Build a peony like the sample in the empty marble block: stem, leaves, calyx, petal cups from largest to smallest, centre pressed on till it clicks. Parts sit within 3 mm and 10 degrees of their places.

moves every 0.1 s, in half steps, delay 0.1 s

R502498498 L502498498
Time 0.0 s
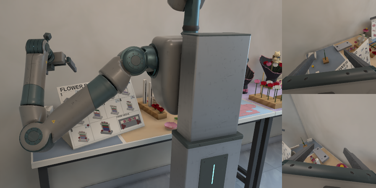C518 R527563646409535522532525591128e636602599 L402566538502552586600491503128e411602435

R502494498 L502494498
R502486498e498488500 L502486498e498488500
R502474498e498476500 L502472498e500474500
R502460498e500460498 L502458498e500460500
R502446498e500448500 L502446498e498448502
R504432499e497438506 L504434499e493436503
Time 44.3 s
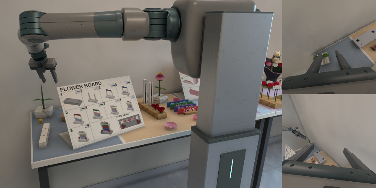C518 R548528655409535522532525591128e656567608 L372592587498580560600501502057e404511472

L655488532498516500500
L657488530498516500500e497492518
L657488530498516500500e496492528
L657486530500516500500e493490535
L657488530498516500500
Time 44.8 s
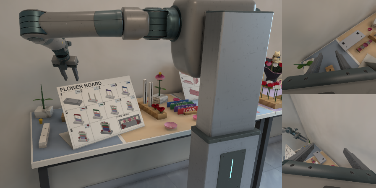C518 R548528655409535522532524591128e656567608 L402590594503581559600502491057e404510472

L655488532498516500500
L657488532498516500500
L655490530498516500500
L657490530500516500500
L655488530500516500500e501496591
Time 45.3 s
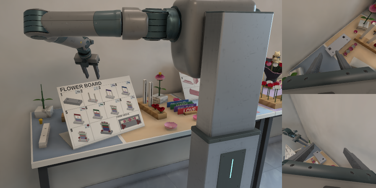C518 R548528655409535522532525591128e656567608 L432589600509582557598502481057e403509482

L655488530498516500500e506494600
L655488530498516500500e509492608
L655490530498516500500
L655490530498516500500
L656490528498516500500
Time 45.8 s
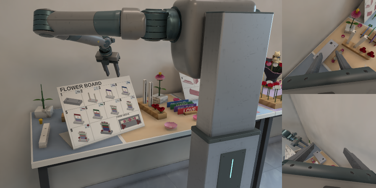C518 R548528655409535523532525591128e656567608 L463587607515582555596502471057e404508500

L656490528498516500500e536502632
L656488528500516500500e545498636
L655488530500516500500
L655488530500516500500
L655490530498516500500e571506637
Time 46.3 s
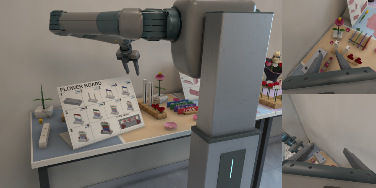C518 R548528655409535523532525591128e656567608 L493585613521583552592502461057e411509526

L655492530498516500500e582502637
L653496530498516502500e590502634
L653502532498516502500e595508627
L653508532500518500500e606512620
L650518536500518500500
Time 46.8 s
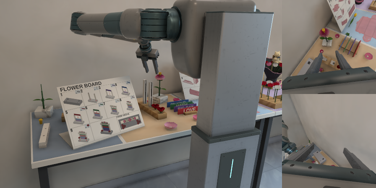C518 R548528655409535523532525591128e656567608 L523585620525584548587502451057e427510553

L649526535500518500500
L644536539498518500500e618534594
L640546540498518500500e617536583
L635558542498518500500e617542573
L629566543500518500500e616548563
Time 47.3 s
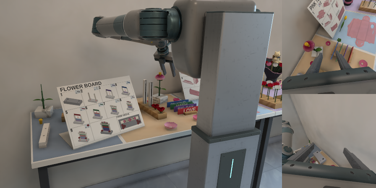C518 R548528655409535523532525591128e656567608 L552592628531585543580501440057e449514573

L623578544500518500500e614556553
L615586545500518500500e613558544
L607596545498518500500
L598602546498518500500
L589610545500518500500
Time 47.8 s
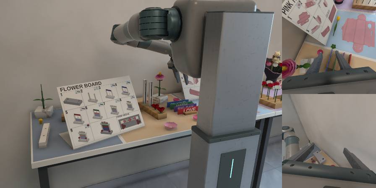C518 R548528655409535523532525591128e656567608 L576608637535586538572501431057e472524584

L579608544500516500500
L552580532e576550507
L528544518
hold
hold
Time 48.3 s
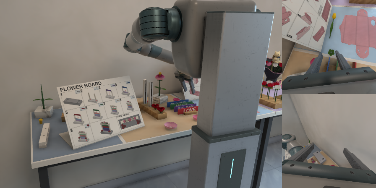C518 R548528655409535522532525591128e656567608 L588625644538586534566500425057e490536587

hold
hold
hold
hold
L497500495
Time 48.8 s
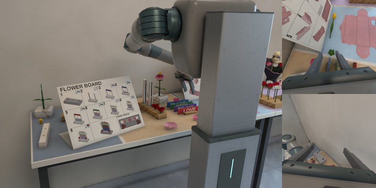C518 R548528655409535522532525591128e656567608 L588625644538586534566500425057e490536587

L495500495
hold
L496498497
hold
hold
L513524508500504500500
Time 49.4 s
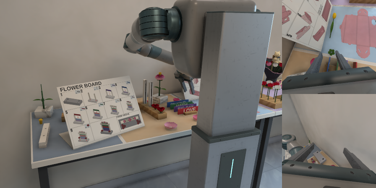C518 R548528655409535522532525591128e656567608 L588625644538586534566500425057e490536587

L524548516500508500500
L530558518
L524548516500506500500
L515528508
L506512503
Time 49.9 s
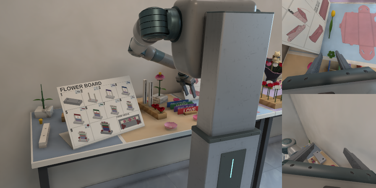C518 R548528655409535522532525591128e656567608 L592634647540586532563500423057e496541587

hold
hold
hold
hold
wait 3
L505512497
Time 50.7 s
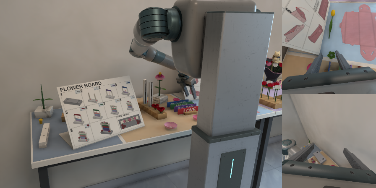C518 R548528655409535522532525591128e656567608 L592635648540586532563500423057e498542587

L511528495
L515544494
L515552496
L510548497
L507540497500500500497
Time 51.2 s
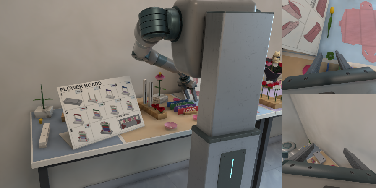C518 R548528655409535522532525591128e656567608 L595642648540586532563500423057e501547585

L503526496
L501516496500500500497
hold
L498502498500500500497
hold
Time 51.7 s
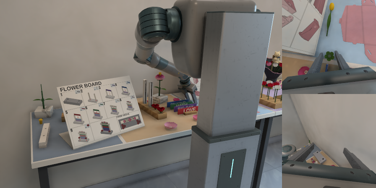C518 R548528655409535522532525591128e656567608 L596646648540586532563500422048e504551584

L498502498500500500497
hold
L498502498500500500497
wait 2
L498476498
L498450498500498500500e488464512
L498408498502494500500
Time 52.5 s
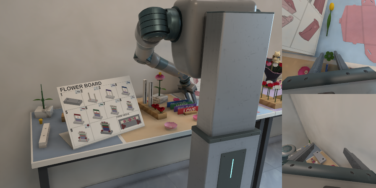C518 R548528655409535522532525591128e656567608 L596646648540586532563500422046e504551584

L498380498500490500500
L498360498500486500500
L498350498500484500500
L490348499500482500500e471406520
L480348495500482500500e469402518
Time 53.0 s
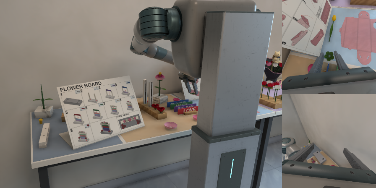C518 R548528655409535522532525591128e656567608 L595624648537586535568500427046e498537588

L457358490500480500500
L432370482500478500500
L403396474500478500500
L381420469500478500500
L364446464500480500500e379462467
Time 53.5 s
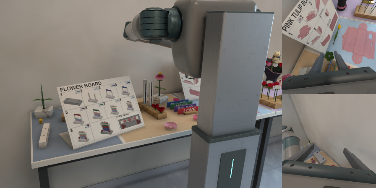C518 R548528655409535522532525591128e656567608 L586598646532586540578500437046e487519590

L356464461500480500500e375470458
L352476459500482500500e374476450
L352480459498482500500e379478444
L352480459498482500500e378480436
L352482459498482500500e385484431
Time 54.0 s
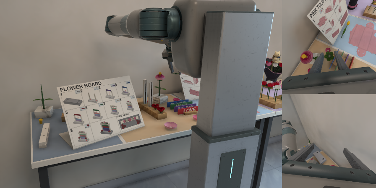C518 R548528655409535522532525591128e656567608 L559590639527586544585500448046e462512581

L350482458500482500500e386486423
L350482460500482502500e389484417
L350482458500482502500e393484412
L352480459500482502500e400482407
L352482459500482500500e401484399
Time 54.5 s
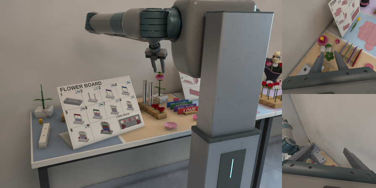C518 R548528655409535522532525591128e656567608 L530586632521586547591500459046e440509566

L352480459500482500500e408482394
Re498498500 L350480460500482500500e415484391
L352482459500482500500e423486388
L352482459498480500500e426486382
L352482459498480500500e434488382
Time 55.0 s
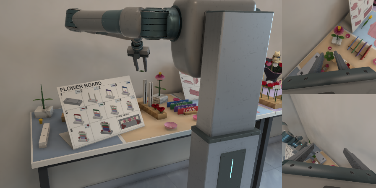C518 R548528655409535522532525591128e657567608 L500583624515585550595500470046e421506545

L352480461500482502500e440488380
L352482459500482502500e450488384
L354480459500482502500
L352480459500482500500
L352482459500482500500
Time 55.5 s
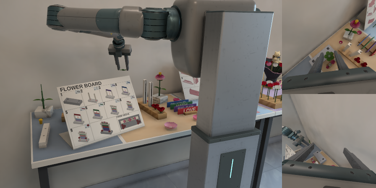C518 R548528655409535522532525591128e657566608 L471579617509586551598500482046e409503520

L352482459500482500500
L354482459500480500500
L354480459500480500500e487496405
L354480459500480502500
L354478459500482502500
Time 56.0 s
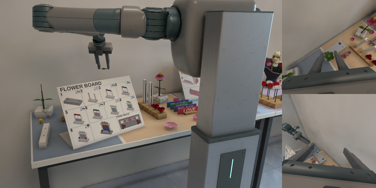C518 R548528655409535522532525591128e657567608 L442576609503586551600500495046e404504498

L354480459500482502500
L352480459500482500500
L352480459500482500500
L360480460500482500500
L399486471
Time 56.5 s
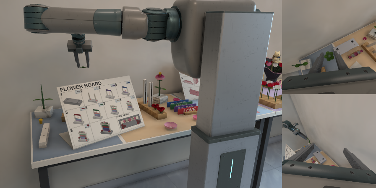C518 R548528655409535522532525591128e656567608 L412572601497586551600500507046e403505482

L444490484500492502500
hold
hold
L502496498
hold
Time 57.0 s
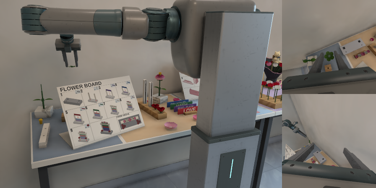C518 R548528655409535522532525591128e656567608 L399571598493586551599500513046e404505478

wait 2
L504496499
L506496499
hold
L506496499
hold
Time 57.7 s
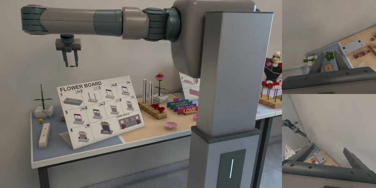C518 R548528655409535522532525591128e656567608 L400571598493586551599500513046e404505478

hold
hold
L457492488500494500500
L413488475500488500500e504492486
L374484464500484500500
L360488460502482500500
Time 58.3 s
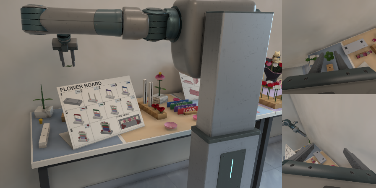C518 R548528655409535522532525591128e656567608 L392570596491586550599500516046e404505477

L357504457500480500500
L362526460500478502500
L380558465500476502500
L403586472500474502500
L432600478500478502500
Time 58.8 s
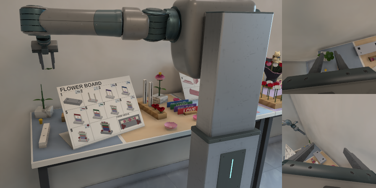C518 R548528655409535522532524591128e656567608 L365575589485586549595500530046e404506475

L460598486502482502500
L481580491502486502500
L493558495
L500532498
L502514498
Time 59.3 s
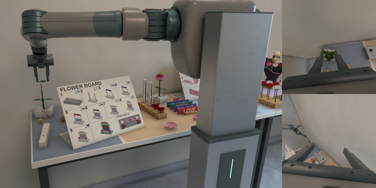C518 R548528655409535522532525591128e656567608 L358592587479586547592500540046e404510478

hold
hold
hold
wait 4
L492498511
L482500524
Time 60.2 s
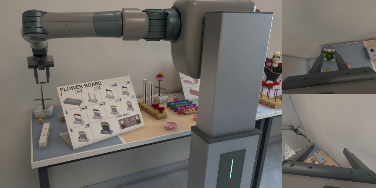C518 R548528655409535522532525591128e656567608 L358593587479586547591500540046e404510479

L475500533
L473500535e497498560
L478498529
L483498522
L492502511
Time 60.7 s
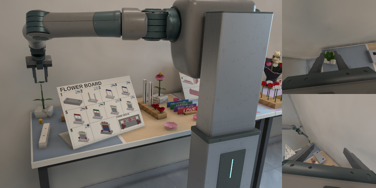C518 R547528655409535522532525591128e656567608 L353594593479586547592500540046e403510487

L497508506
L502516500
L502526498
L503538496
L503550496
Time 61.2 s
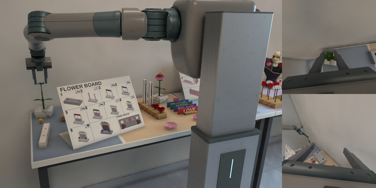C518 R548528655409535522532525591128e656567608 L352597594479586547591500540046e403511490

L501550496
L503544496
L503528496
hold
hold
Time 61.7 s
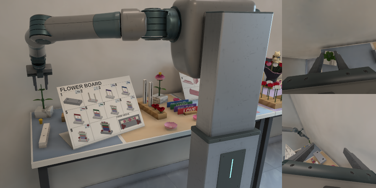C518 R547528655409535522532525591128e656567608 L352606594479586547591500540046e404514492

hold
hold
L502496498500498500515
hold
hold
hold
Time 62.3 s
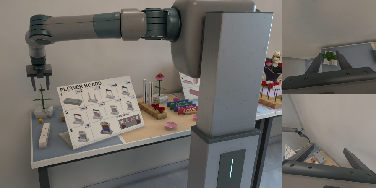C518 R548528655409535522532525591128e656567608 L352607593479586547591500541061e404514492

L507484495
L510464487
L504436486500504500524
L488408496500510500500
L472388510500516500500
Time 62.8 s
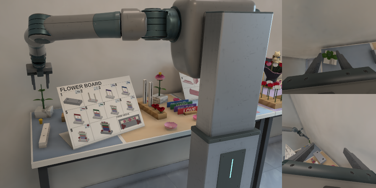C518 R547528655409535522532525591128e656567608 L353603592479586547591500541065e403513489

L458376526500520500500
L458372538502524498500
L470370542502528498500e507470566
L503382537502532498500
L546402529502534500500
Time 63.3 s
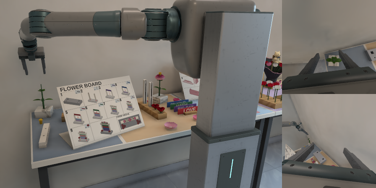C518 R548528655409535522532525591128e656567608 L345580597486586550596499528085e404508494

L591434517502532500500
L624466506502530500500
L646488499502528498500
L654500494502526498500
L659506492502526498500
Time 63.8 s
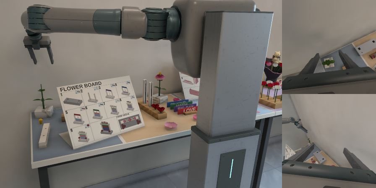C518 R548528655409535522532525591128e657567608 L361568601497585553600499507085e403505489

L661508493502526498500
L661510491500526498500e503500468
L661510491500524498500e501498476
L661508493500526498500
L661510491503526496500
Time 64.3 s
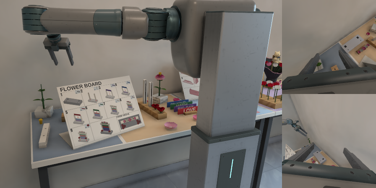C518 R548528655409535522532525591128e657567608 L391569600506584553600499490085e403505480

L661508491503526496500
L661510491503526496500
L661508491500526498500
L659508492500526498500e500496528
L661508491500526498500e499494536
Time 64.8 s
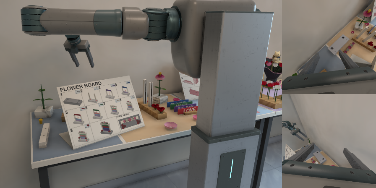C518 R548528655409535522532525591128e656567608 L422572598516584552596498473085e404506478

L659508490502526498500e500492542
L659508490502526498500
L659508490502526498500
L657508490500524498500
L657510488500524498500
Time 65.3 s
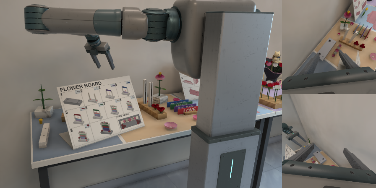C518 R548528655409535522532525591128e656567608 L453574597525583550590498457085e403505486

L633506491500522498500
L588504492
hold
hold
hold
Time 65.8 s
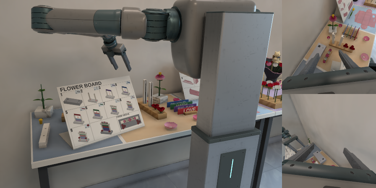C518 R548528655409535522532525591128e656567608 L476575596531583546584498446085e404505497

hold
hold
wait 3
L500500500
hold
hold
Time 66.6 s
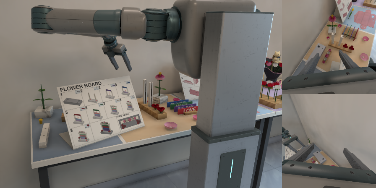C518 R548528655409535522532525591128e656567608 L476575596532583546584497446085e404505497

L502498498
hold
hold
L549500495502508500500e505494535
L596504493502514500500
L637508491502522500500
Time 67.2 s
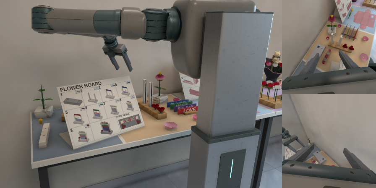C518 R548528655409535522532525591128e656567608 L479576596533583546583498445085e404505498

L653512489500524500500
L658514486502526498500e535510626
L656518482502528498500
L653526473502530498500
L650534467502532498500
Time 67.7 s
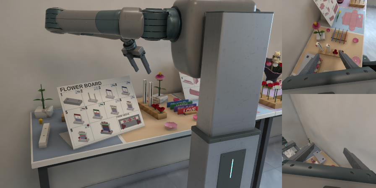C518 R548528655409535522532525591128e656567608 L508579594540582540573498431085e409506520

L643546458502532498500e558552615
L637558449502534498500e562562606
L622572437502536498500e555574585
L607584426502538498500e553584566
L585596417502538498500e541588540
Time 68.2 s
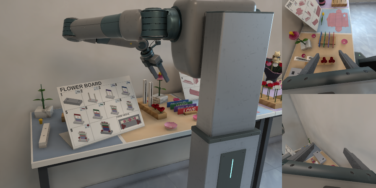C518 R548528655409535522532525591128e656567608 L535590585549582531555499417085e420517542

L566606408500538498500
L544612403500536498500
L526616401500534498500e507586477
L506616400502532498500e497574461
L493614404502530498500e490572446
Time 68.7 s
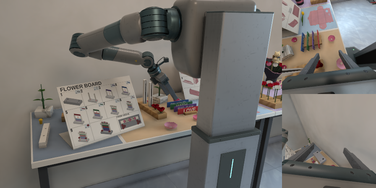C518 R548528655409535522532525591128e656567608 L546611568556581519533499406085e426535546

L484604411502526498500e485568435
L481590423500522498500e485556437
L482568441500516500500e488544446
L486548458500512500500e490534454
L492528475
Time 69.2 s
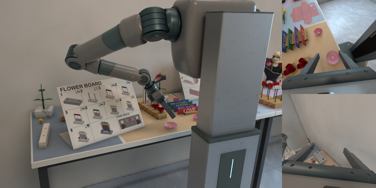C518 R548528655409535522532525591128e656567608 L543629553559580511518500402085e424548535

hold
L499504494
hold
hold
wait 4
L507514497
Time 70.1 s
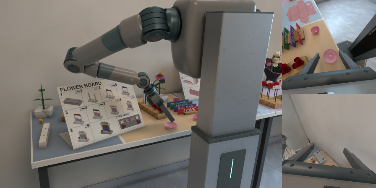C518 R548528655409535522532525591128e656567608 L542632550559580509516500401085e423551530

L511530495
L515546494
L513554494
L511550495
L507542497500500500497e514522500
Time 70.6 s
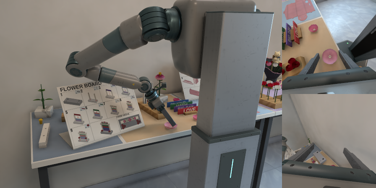C518 R548528655409535522532525591128e656567608 L544639550559580509516500401085e425556530

L504528499e510512503
L503518496500500500497e505506505
Le504502503
L500502498500500500497
hold
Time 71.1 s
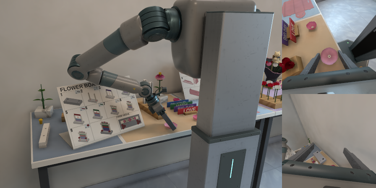C518 R548528655409535522532525591128e656567608 L545644550559580509516500401076e427559530

L500498498500500500497
hold
L500498498502500500497
hold
hold
